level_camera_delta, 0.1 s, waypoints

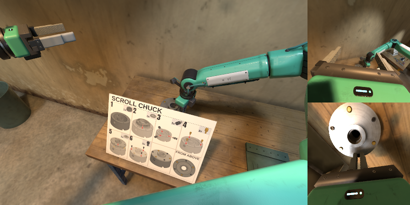R 150 600 449, 0 100 -1, 66 1 75, 9. L -247 179 405, 80 7 60, 60 -14 -79, 110. Base. Camera 687, 0 76 64, 100 0 0

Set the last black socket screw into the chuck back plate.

R500495500500501499491 L500500501 B500500500
